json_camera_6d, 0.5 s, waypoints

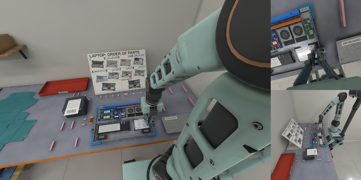R 77 178 598, 0 72 69, 99 -9 10, 9. Base. Camera 1383, 0 -72 -69
{"arm": {"position": [0.077, 0.178, 0.598], "rotation": [-0.139, -0.688, 0.713, 0.990, -0.094, 0.102], "gripper": 0.009}, "base": [0.000, 0.000, 0.000]}

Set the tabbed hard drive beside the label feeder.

{"arm": {"position": [0.077, 0.187, 0.605], "rotation": [-0.140, -0.688, 0.712, 0.990, -0.095, 0.102], "gripper": 0.010}, "base": [0.000, 0.000, 0.000]}
